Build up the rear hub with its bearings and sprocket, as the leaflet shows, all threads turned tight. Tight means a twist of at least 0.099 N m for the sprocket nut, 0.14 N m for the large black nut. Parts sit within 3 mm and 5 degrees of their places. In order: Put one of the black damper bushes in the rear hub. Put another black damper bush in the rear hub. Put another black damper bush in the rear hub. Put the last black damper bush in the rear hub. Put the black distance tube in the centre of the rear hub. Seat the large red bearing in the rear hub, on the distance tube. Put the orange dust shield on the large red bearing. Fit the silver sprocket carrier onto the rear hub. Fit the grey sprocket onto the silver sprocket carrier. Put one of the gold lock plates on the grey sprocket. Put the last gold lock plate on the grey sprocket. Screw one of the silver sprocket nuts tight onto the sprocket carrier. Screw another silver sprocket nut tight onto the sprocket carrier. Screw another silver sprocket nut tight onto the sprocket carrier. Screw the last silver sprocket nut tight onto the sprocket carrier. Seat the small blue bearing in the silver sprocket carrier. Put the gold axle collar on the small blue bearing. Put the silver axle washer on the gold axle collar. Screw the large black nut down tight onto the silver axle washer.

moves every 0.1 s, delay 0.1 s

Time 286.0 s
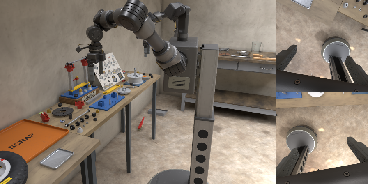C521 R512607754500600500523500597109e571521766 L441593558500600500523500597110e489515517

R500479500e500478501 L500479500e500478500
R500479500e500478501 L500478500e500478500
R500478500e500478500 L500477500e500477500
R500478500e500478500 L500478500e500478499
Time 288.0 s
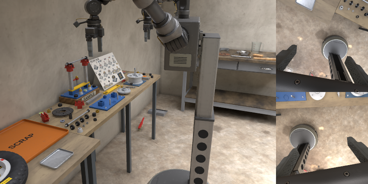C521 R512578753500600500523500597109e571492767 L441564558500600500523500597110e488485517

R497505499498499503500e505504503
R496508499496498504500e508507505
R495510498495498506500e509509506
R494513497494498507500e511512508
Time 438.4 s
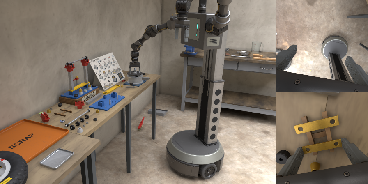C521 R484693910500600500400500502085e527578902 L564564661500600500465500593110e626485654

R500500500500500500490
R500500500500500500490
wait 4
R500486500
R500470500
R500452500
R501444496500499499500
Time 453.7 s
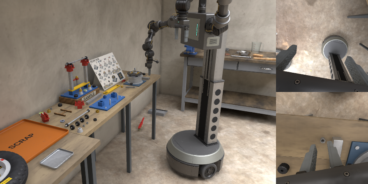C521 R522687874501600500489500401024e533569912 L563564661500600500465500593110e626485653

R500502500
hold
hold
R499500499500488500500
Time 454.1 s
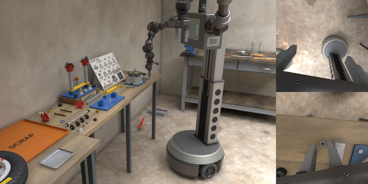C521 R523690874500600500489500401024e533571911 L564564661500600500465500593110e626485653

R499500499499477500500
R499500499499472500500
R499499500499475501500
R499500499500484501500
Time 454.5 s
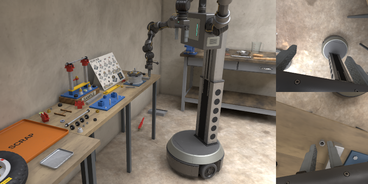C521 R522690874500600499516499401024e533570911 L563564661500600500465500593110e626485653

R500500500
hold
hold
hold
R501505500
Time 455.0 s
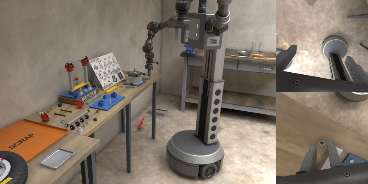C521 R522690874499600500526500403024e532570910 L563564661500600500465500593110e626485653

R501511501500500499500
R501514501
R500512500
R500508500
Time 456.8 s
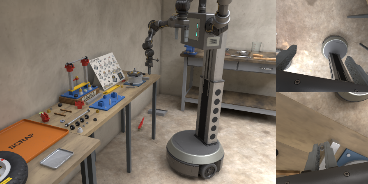C521 R522681874500600499526499403012e535565914 L563564661500600500465500593110e626485653

R471467484501461499500
R466478482500455499500
R463484480500451500500
R464485481500451500500
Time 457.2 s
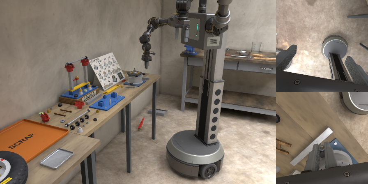C521 R513667869500600500566500425012e532560913 L564564661500600500465500593110e626485653

R465485481500450500500
R465485481500450500500
R464484480500450501500e479489476
R464485480500451501500e478488473
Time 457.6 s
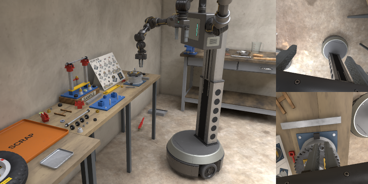C521 R499661862501600500598499481012e524557905 L564564661500600500465500594110e626485653

R464487481500452500500
R467492482500455500500
R476504487500466500500
R486514493500480501500
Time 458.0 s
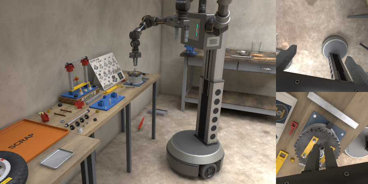C521 R485656854500600500590500544012e516553895 L563564661500600500465500593110e626485654

R495514498500491500500
R499507500
hold
hold
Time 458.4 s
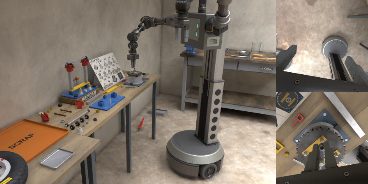C521 R481660852500600500580500560012e514555890 L563564661500600500465500593110e626485654

hold
hold
R499507500
R499514500
R500515500
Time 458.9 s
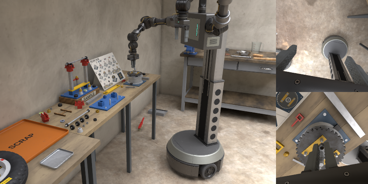C521 R481661852500600500580500560012e514556890 L564564661500600500465500593110e626485654

R500510500
R500506500
R501507500
R501507500
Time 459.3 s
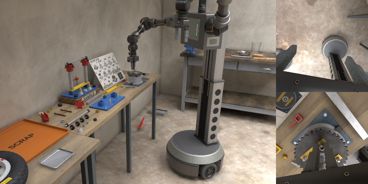C521 R481665852500600500580500560012e513559889 L563564661500600500465500593110e626485654

R500507500
R499505500
hold
R500501500
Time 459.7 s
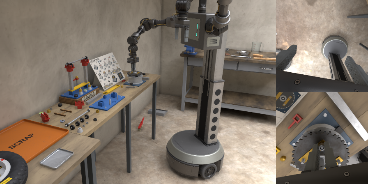C521 R481668852500600500580499560012e513560888 L563564661500600500465500593110e626485654

hold
hold
R500501500499500500510
R500501500499500500508
hold
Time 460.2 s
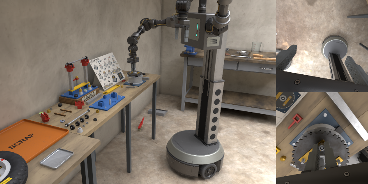C521 R481668852500600500580500560015e513560888 L564564661500600500465500593110e626485654

hold
hold
R500499500
R500498500500500501480
hold
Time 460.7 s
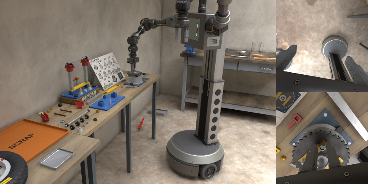C521 R481668852500600500580500560020e513560888 L563564661500600500465500593110e626485654

R500499500
hold
R500499500500512500500
R500499500500534500500
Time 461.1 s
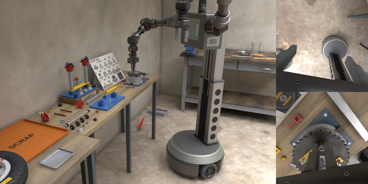C521 R481668852500600500580501560012e513560888 L563564661500600500465500593110e626485654

R500499500500552500500
R500499500500560500500
R500499500500561500500e502506502
R500499500500561500500
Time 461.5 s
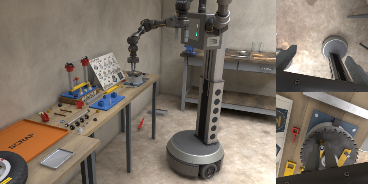C521 R481668852500600500600500507012e514563890 L563564661500600500465500593110e626485654

R500499500500562500500
R500499500500562500500
R500499500500562500500
R500499500500561500500
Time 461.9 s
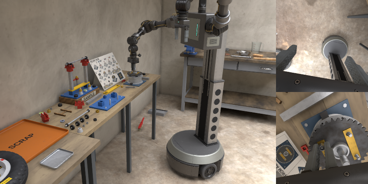C521 R481668852500600500573500432012e515566891 L563564661500600500465500593110e626485654

R500499500500561500500
R500499500500562500500e501505500
R500499500500562500500
R500499500500561500500
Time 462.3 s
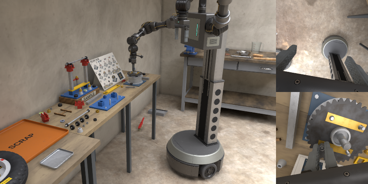C521 R481668852500600500501500400012e517569891 L563564661500600500465500593110e626485654

R500499500500561500500
R500499500500561500500
R500499500500561500500
R500499500500562500500
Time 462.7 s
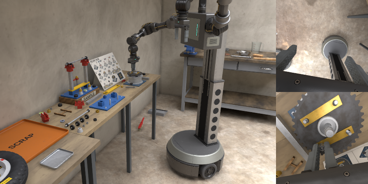C521 R481668852500600500428500431012e518572892 L563564661500600500465500593110e626485653

R500499500500561500500
R500499500500561500500e501504500
R500499500500561500500
R500499500500561500500
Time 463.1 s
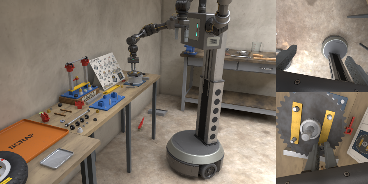C521 R481668852500600500400500506012e519575892 L563564661500600500465500593110e626485653

R500499500500561500500
R500499500500562500500
R500499500500562500500e500500500
R500499500500561500500
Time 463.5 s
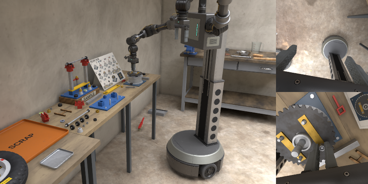C521 R481668852500600500436500577012e520577892 L563564661500600500465500593110e626485653

R500499500500561500500
R500499500500561500500e502504501
R500499500500549500500
R500499500500528500500
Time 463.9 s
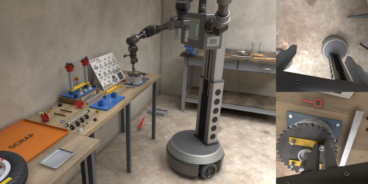C521 R481668852500600500511500599012e520578892 L563564661500600500465500594110e626485653

R500499500500509500500
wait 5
R500498500
hold
hold
R500498500500500500510
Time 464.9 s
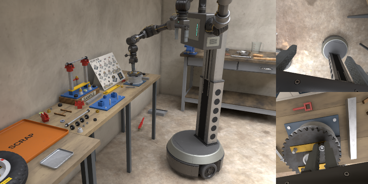C521 R481668852500600500535500594012e520578893 L563564661500600500465500593110e626485654

R500498500500500500508
hold
R501499500
R501500500500488500500
R501501500500467500500
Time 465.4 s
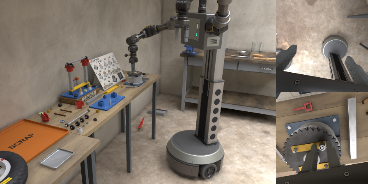C521 R481668852500600500535500594020e520578893 L564564661500600500465500593110e626485654

R500500500500449500500
R501500500500440500500
R500499500500439500500e497491500
R501500500500440500500
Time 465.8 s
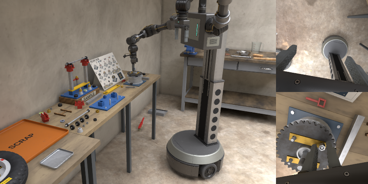C521 R481668852500600500480500598020e520577893 L563564661500600500465500593110e626485654

R500500500500440500500
R500500500500440500500
R500500500500440500500
R500500500500440500500e496491498
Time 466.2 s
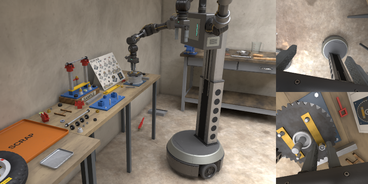C521 R481668852500600500415500553020e519574892 L564564661500600500465500593110e626485654

R500500500500440500500
R500499500500440500500
R501499500500439500500
R500500500500440500500
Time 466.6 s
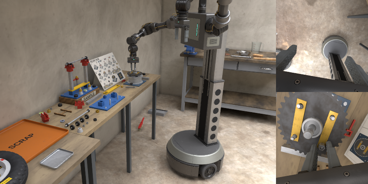C521 R481668852500600500403500476020e517571892 L563564661500600500465500593110e626485654

R500500500500440500500
R500500500500439500500e496491497
R500499500499439500500
R500499500499440500500
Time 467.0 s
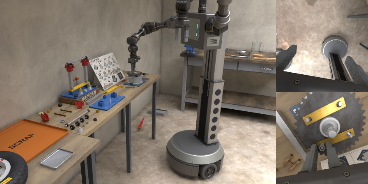C521 R481668852500600500451500413020e516569891 L563564661500600500465500593110e626485654

R501500500500440500500
R500500500500440500500
R500500500500440500500
R500500500500440500500e496491496
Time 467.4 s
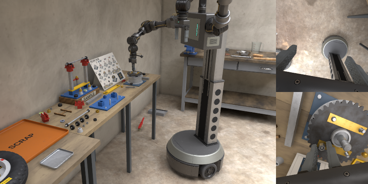C521 R481668852500600500528500404020e515566890 L564564661500600500465500593110e626485653

R500500500500439500500
R500499500500439500500
R500500500499440500500
R500500500499440500500e497490497
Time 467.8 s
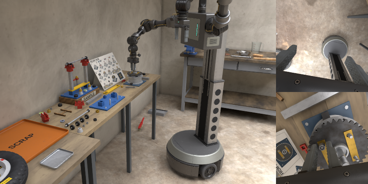C521 R481668852500600501589500454020e514562889 L563564661500600500465500593110e626485653

R500500500500452500500
R500499500500472500500
hold
hold
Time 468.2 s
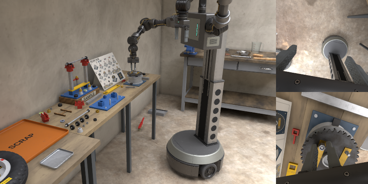C521 R481668852500600500599500515020e513560888 L563564661500600500465500593110e626485654

R500500500500501500480
hold
hold
hold
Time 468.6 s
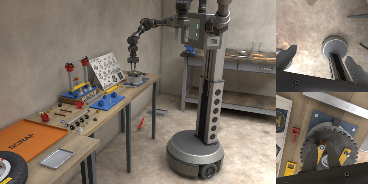C521 R481668852500600500599500516019e513560888 L563564661500600500465500593110e626485654

hold
hold
R500500500500512500500
R500500500500533500500
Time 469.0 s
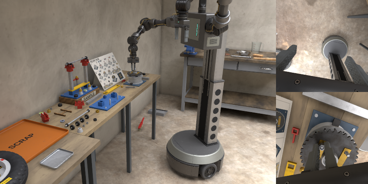C521 R481668852500600500599500515012e513560888 L563564661500600500465500593110e626485654

R500500500500551500500
R500500500500559500500
R500500500500560500500
R500500500500560500500
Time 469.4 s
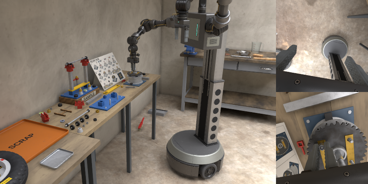C521 R481668852500600500587500451012e514562889 L563564661500600500465500593110e626485654

R500500500501561500500e502506501
R500500500501561500500
R500500500500560500500
R500500500500560500500
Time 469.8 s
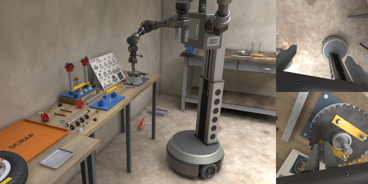C521 R481668852500600500525500403012e515565890 L563564661500600500465500593110e626485653

R500500500500560500500
R500500500500561500500
R500500500500561500500e502505502
R500500500501561500500
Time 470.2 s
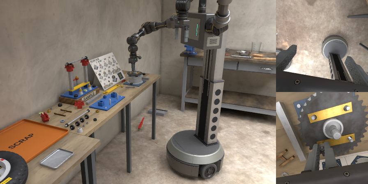C521 R481668852500600500448500415012e517569891 L563564661500600500465500593110e626485653

R500500500501560500500
R500500500500560500500
R500500500500560500500
R500500500500561500500
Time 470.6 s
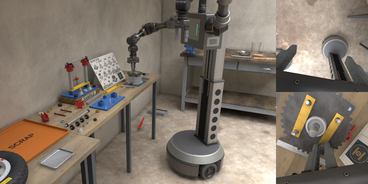C521 R481668852500600500402500478012e517571892 L563564661500600500465500593110e626485654

R500500500500560500500e502505501
R500500500500560500500
R500500500500560500500
R500500500500560500500
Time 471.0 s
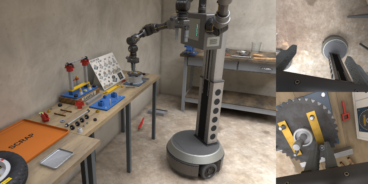C521 R481668852500600500417500556012e518574892 L564564661500600500465500593110e626485654

R500500500500560500500
R500500500500561500500
R500500500500561500500e502504500
R500500500500560500500
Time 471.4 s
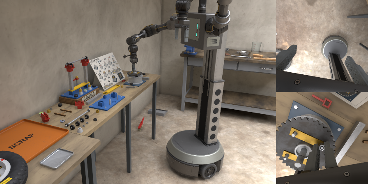C521 R481668852500600500483500599012e520577893 L563564661500600500465500593110e626485654

R500500500500548500500
R500500500500526500500
R500500500500509500500
hold
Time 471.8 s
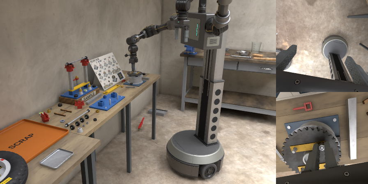C521 R481668852500600500535500594012e520578893 L563564661500600500465500594110e626485653

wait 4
R500501500
hold
hold
R500501500500500500510
R500501500500500500508
hold
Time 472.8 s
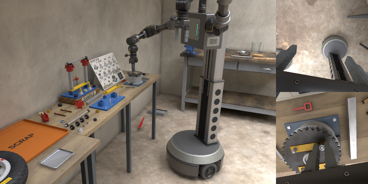C521 R481668852500600500536500593012e520578893 L564564661500600500465500593110e626485653

hold
R500500500500488500500
R500499500500467500500
R500499500500449500500
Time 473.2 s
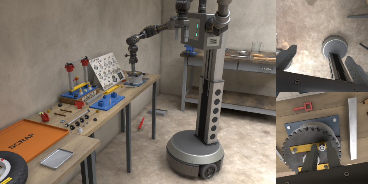C521 R481669852500600500531500595020e520579892 L563564661500600500465500593110e626485653

R501500500500441500500
R501500500500440500500
R500500500500440500500e496491499
R500499500500439500500
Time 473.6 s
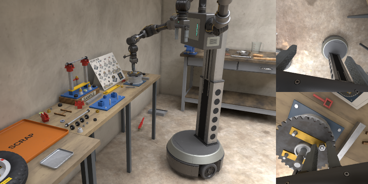C521 R481669852500600500461500592020e520577892 L563564661500600500465500593110e626485653

R500499500500440500500
R500500500500440500500
R500500500500440500500
R500500500500440500500e496491498
